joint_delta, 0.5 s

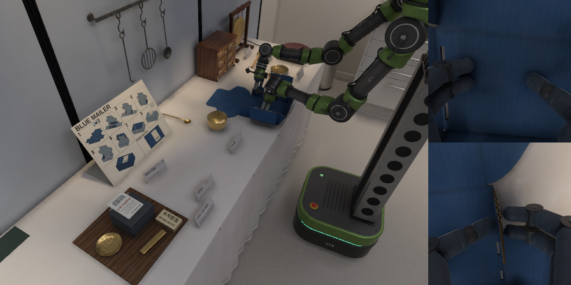R joints -5 30 58 34 -84 90, 653 -127 40, 6 -10 -99, 1 -99 10, 7, tips 0 -12 129, 12 12 131, -12 12 131. L joints -17 12 80 35 -72 99, 560 22 13, 19 3 -98, 2 -100 -2, 60, tips 0 39 137, 12 -37 139, -12 -38 138. Torso joints 618. Base. Camera 264 1371 1006, 30 -68 -67, -91 -41 1

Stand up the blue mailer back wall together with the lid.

R500503495501501499493t500508497i500493498m500493498 L500501480503515486499t500501502i500500500m500504502 T499 B500500500
